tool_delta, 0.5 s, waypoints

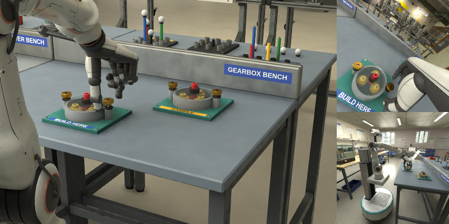R -156 465 1291, 2 100 5, 47 -6 88, 45, tips 22 21 176, 21 113 178, 9 62 105, -14 58 92, -31 56 82. Base. Camera 536, 0 36 93, 100 0 0

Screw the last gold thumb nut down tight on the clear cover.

R499501495500500500503t499498501i500501500m500500500r500499502l501499503 B500500500
